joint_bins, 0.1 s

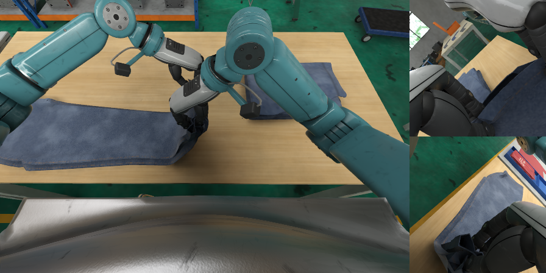R joints 51 12 -51 119 63 -97 -9, 327 27 225, 0 -7 -100, 0 100 -7, 1, tips 14 39 125, 22 55 125, 3 54 126. L joints 66 33 -62 99 93 -64 -35, 442 28 225, 0 -17 -98, 0 98 -17, 1, tips 16 -34 124, 20 -50 126, 4 -49 125. Torso joints 377. Base. Head 0 63. Camera 108 0 593, 45 0 -89, 0 -100 0

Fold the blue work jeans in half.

128 127 127 127 128 128 128 0 128 128 128 128 128 128 128 128 128 128 129 128 128 129 128 127 0 128 128 128 128 128 128 128 128 128 128 128 132 128 128 128
